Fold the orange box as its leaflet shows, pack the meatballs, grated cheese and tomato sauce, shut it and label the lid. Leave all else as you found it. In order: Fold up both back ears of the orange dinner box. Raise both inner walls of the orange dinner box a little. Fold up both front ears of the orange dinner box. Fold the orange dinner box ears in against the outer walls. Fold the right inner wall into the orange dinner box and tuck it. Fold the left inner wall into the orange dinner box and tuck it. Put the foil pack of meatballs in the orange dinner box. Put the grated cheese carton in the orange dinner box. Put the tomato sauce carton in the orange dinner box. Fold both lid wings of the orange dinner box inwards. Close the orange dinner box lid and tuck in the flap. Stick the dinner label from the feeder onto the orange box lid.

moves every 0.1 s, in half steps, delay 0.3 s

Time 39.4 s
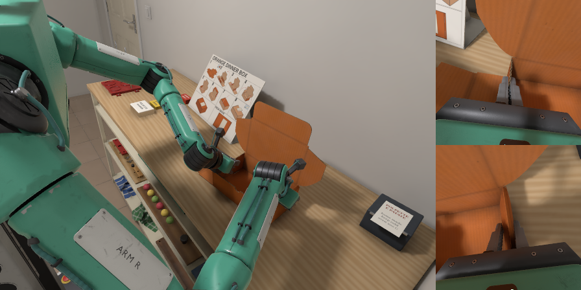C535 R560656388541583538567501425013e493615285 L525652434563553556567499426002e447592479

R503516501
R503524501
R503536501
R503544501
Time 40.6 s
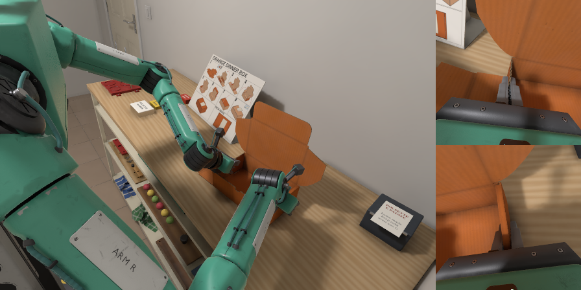C535 R560659388542582538567500425013e492617286 L525652434563553556567499426002e447592479

hold
R503546503
R505550502
hold
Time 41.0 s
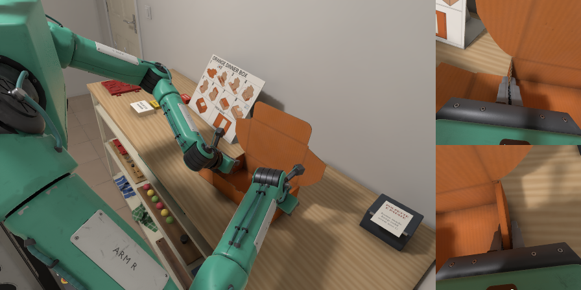C535 R560660388541584537567500425013e493616286 L525652434563553556567499426002e447592479

R505550502506502493500
hold
hold
R506548504 L500506500508500494522
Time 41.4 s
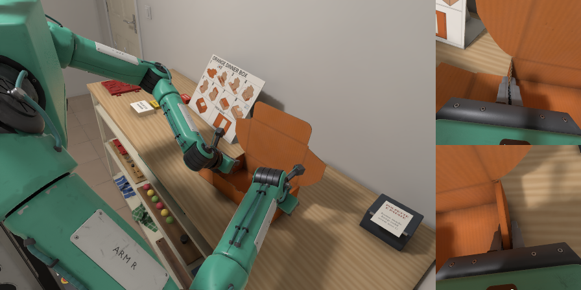C535 R560660388540584536567500425013e493616287 L525652434563553556567499426002e447592479

R506546504 L501492502e506494498
R506540504 L501476502e507486501
R505536502 L502462504505500496500e504482509
R505530502 L490452513493500509500e494472531
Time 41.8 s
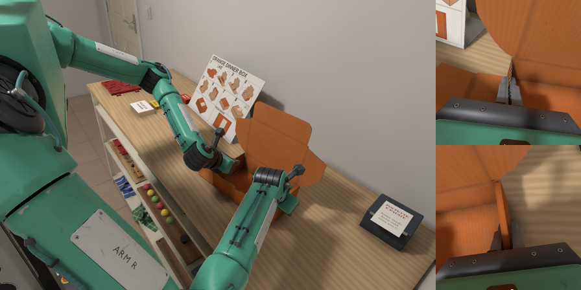C535 R560660388540584536567500425013e493616287 L525652434563553556567500425006e447592479

R505526502 L474450522478500525496e480462554
R505524502 L454464535462498544500e459462572
L436480544450498561493e441466582
R503524503 L426496551442498568500e433472578
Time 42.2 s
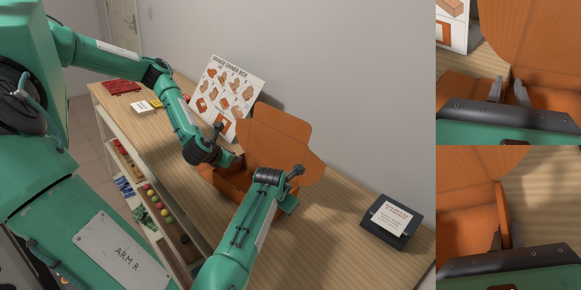C535 R560660388540584536567500425013e493617286 L523643436561557555566500425024e445585486

L425508554443496570495
L425516558454496565500
L428526561468496557497
L433540563490496543500
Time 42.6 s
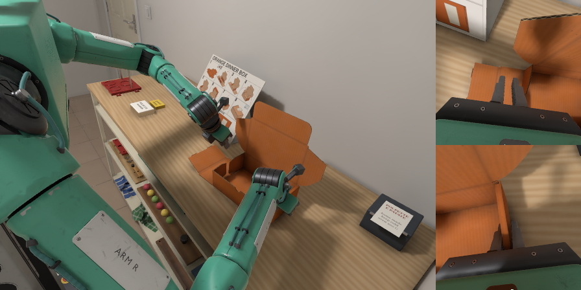C535 R560660388541583537567500425013e492617286 L512640444533589532567502425014e436580499

L444554558507498527500
L464564537511500515500e491514499
L485564515e501518491
L497552503
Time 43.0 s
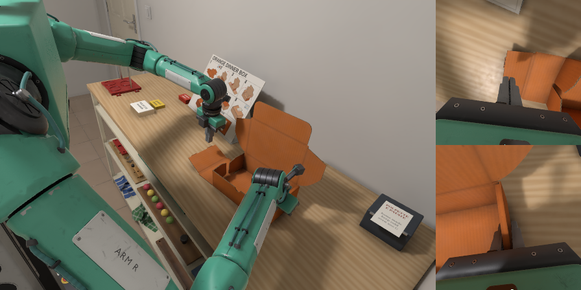C535 R560660388541583537567500425013e492617286 L496645457493599511566512426001e426580506

L500536500501500502500
L502516499
hold
hold
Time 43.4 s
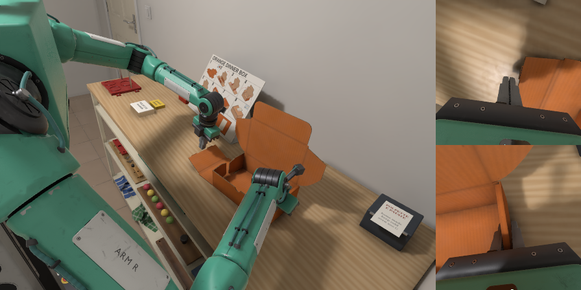C535 R560660388541583537567500425013e492616286 L492658462486598515565520427001e424584506

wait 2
L503502501
hold
L503502501
hold
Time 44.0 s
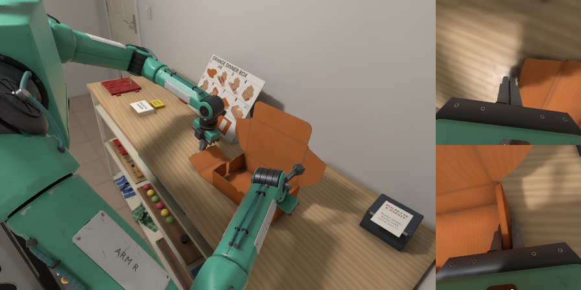C535 R560660388541583537567500425013e492616286 L492660462486598516565521427001e425585505

hold
hold
L505498485489498489500
L511490469478498479508
L515470468472498475500
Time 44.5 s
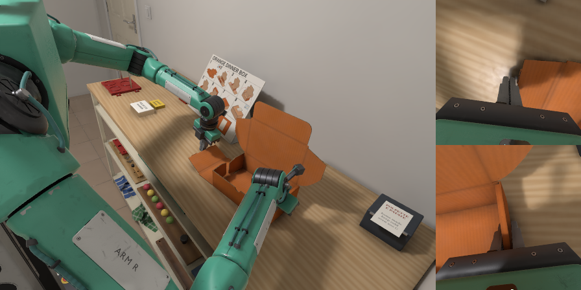C535 R560660388541583537567500425013e492616286 L492660462486598516565521427001e425585505

L523454462469500474526
L532444458468500470500
L541444452464500467527e466500517
R503526501 L544448451464500467500e474504511
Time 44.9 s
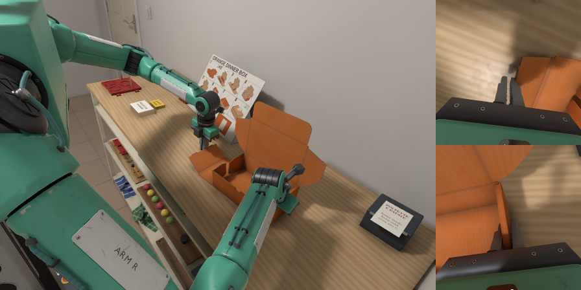C535 R560660388541583537567500425013e492616286 L494657459498600503568503427007e419585508

L551462446467500468515e487516499
L558482436469500472500
L562496432472500475500
L561508433482500484500
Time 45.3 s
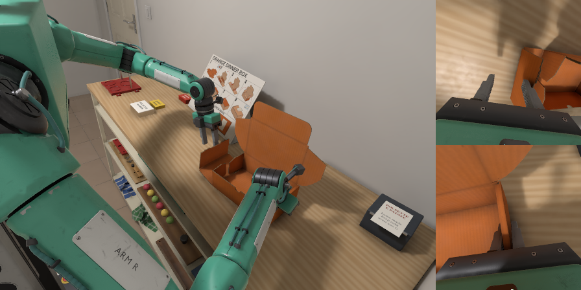C535 R560660388541583537567500425013e492616286 L502644449521595478565470430055e412585511

L557518439492502492500
L549522447505502502500
L538526458519500509497
L526528469535498507500e572484459
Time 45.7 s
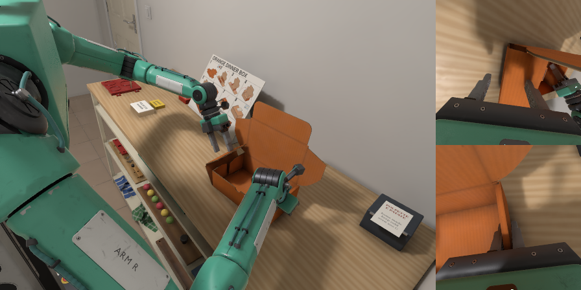C535 R560660388541583537567500425013e492616286 L514642436537584461557446438068e415592506

L511530485550496500489
L503532501559494495500
L500534511560490492483
L501534517558488493500
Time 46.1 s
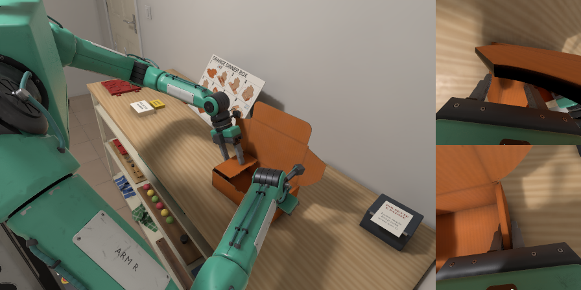C535 R560660388541583537567500425013e492616286 L523647426534589471559456432065e429593497

L501532517555486492490
L495530524546486491490
L491524525534490492490e515504479
L491518525517494495480
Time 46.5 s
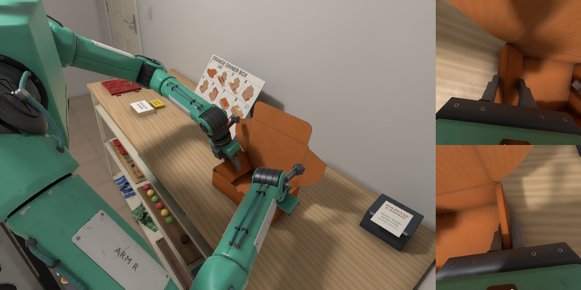C535 R560660388541583537567500425013e492616286 L523654427539591513562484423038e439592488

hold
hold
hold
L498512510501498502497
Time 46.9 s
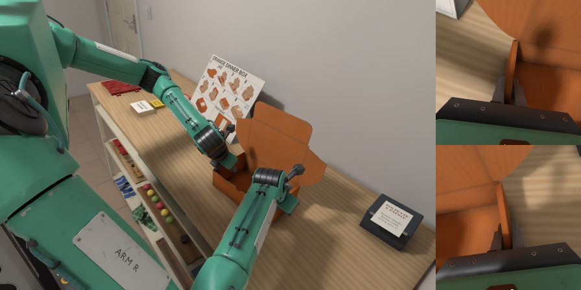C535 R560660388541583537566500425013e492617286 L522658431543582538567499426010e444593482

L499518509
L499530509
L499542509
L498548510
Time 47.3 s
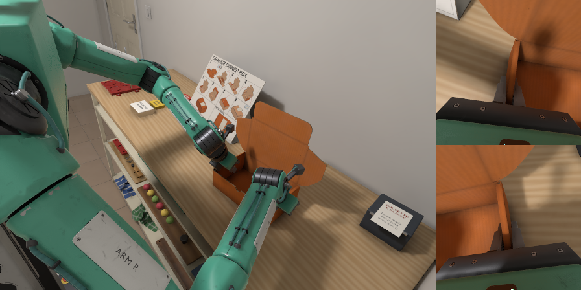C535 R560660388541583537566500425013e492617286 L522658431543582538567499426009e444593482

L498552510
L498552510501500502500
L498550512503500501510
L501548513504498498503
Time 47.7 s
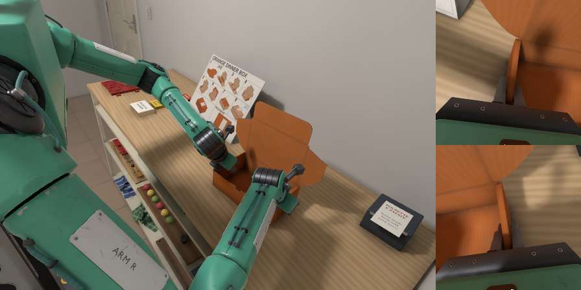C535 R560660388542583537566500425013e493616287 L522659431543582538568499426009e443594482

hold
L502544514
L502544514
L502544514510498493500
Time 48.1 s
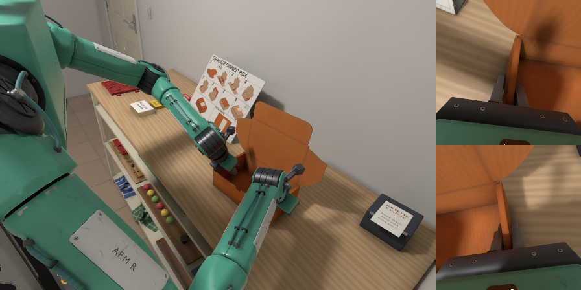C535 R560660388541583537566500425013e493616287 L521660430540584536567499426012e443594482

hold
hold
R503512503503500497506 L503532516512498493504
R503494503503498497517 L503518518512498493512e501502497
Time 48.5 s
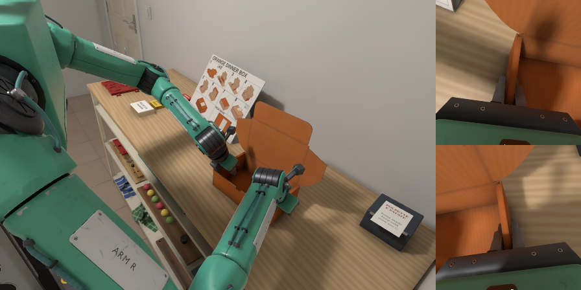C535 R560660388541583537566500425013e493617287 L521660430540585535567499426012e443594482

R503464503503498497500 L505492517e504488505
R504432500497498499512 L505460517508498494513e505478511
R496408491488498512500 L494426507497500503500e504466520
R490400482481492521503 L480402500487500514508e501456528
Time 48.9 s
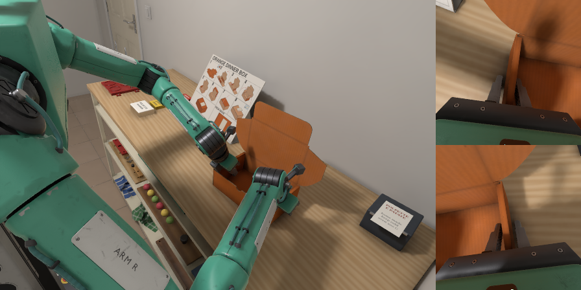C535 R560659388541583538567501426030e493616286 L521660430540585535567499426024e443594482

R497404484488470518500 L464408513481500521500e487458540
R509410490501448513500 L451422532482502523504e473462553
R515414494511430506500 L437440555487504516500e452468566
R516414497520422502503 L428454572494504511503e435472573
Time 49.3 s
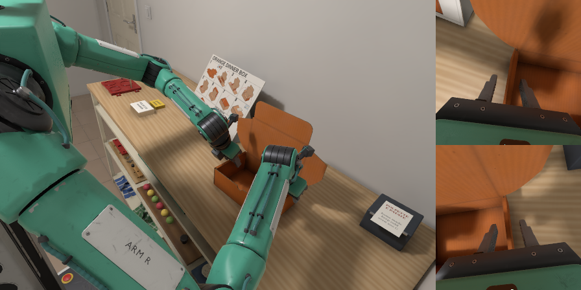C535 R560642387533589532569501428045e500609287 L521647432536587533567500426045e444587487

R514414498524420501500 L424466582497504508500e426474571
R514416496524418501500 L424472582497504508504e420474567
R520424500523418499500 L422482583497504508500e413478561
R528434503523420499500 L423490585497504508504e407478557
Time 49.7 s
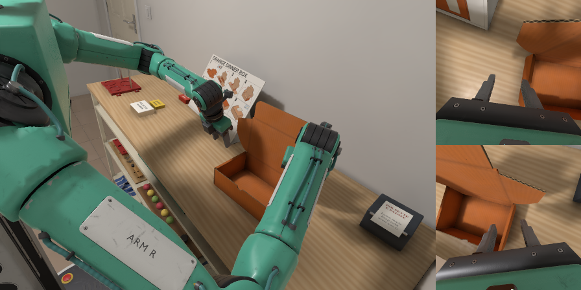C535 R563624385509587548595508468048e507598284 L508633443525594524566502425052e434580500

R538462517522428500500 L427498579497504508500e410478549
R546486526519436498503 L433502572499504507500
R542500528514450498500 L435506571499504507504
R535502522510462498500 L427506579499504507500
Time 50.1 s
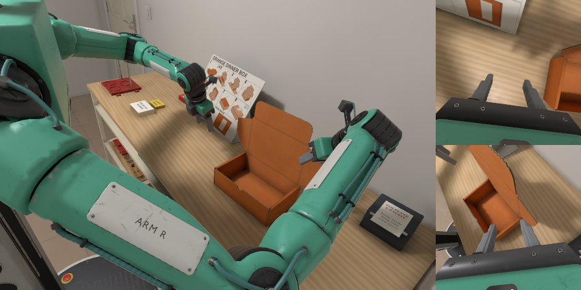C535 R568607385476578558595508529048e514589292 L493629460521595521563503422060e415575514

R521504513506476498500 L420506584497504508503
L418506583497506508500
R499502498 L420506582499506507504
R498502496 L423506580499504507500e406464509
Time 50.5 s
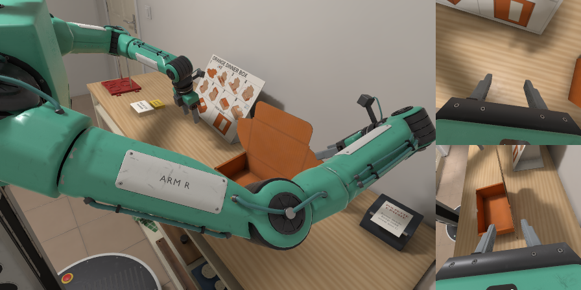C535 R578605390453571553577503564051e522578315 L479630477517597520560506420064e395570523

L423506585499504507504
L423506585497504508500
L422506583498506510504
L425506580499506509500
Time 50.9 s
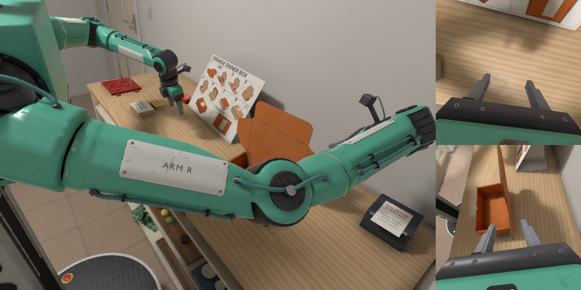C535 R579606391451570552574501567051e523576319 L461631495512598517556507418071e371563526

L440504563
L458502544499502503500
L475500524499502503500
L491500508
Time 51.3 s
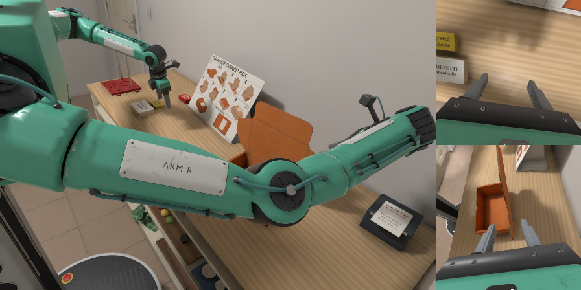C535 R579606391452571552574502567051e523576319 L445633514507599515552509415079e353556525

hold
hold
hold
hold
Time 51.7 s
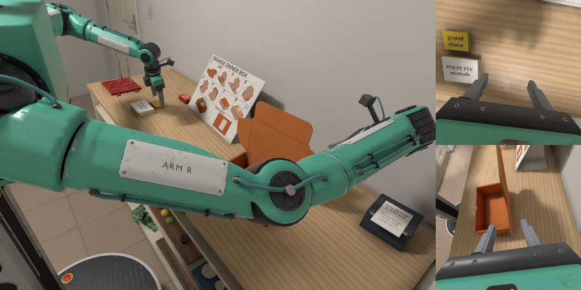C535 R579606391452571552574502567051e523576319 L439633521506599514551509415079e347554524

L498498496
R498498494 L498496494
L498496494
R496498495
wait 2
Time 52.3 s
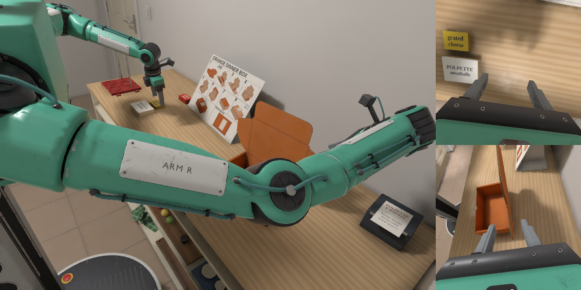C535 R579606391452571552574502567051e523576319 L439633520506599514551509415079e346554524

L492502506501510502500
L481506517499526503507
L466512532496550506500
L453518544497570508505
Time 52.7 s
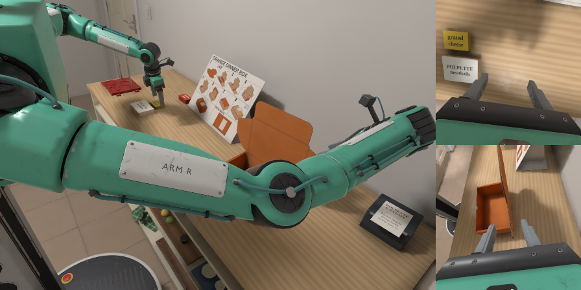C535 R579606390452571552574502567051e523576318 L439633520506599514551510415079e346554524

L445522554495582509500
L440524558495586509505
L441522560495588509500
L442522557495588509505
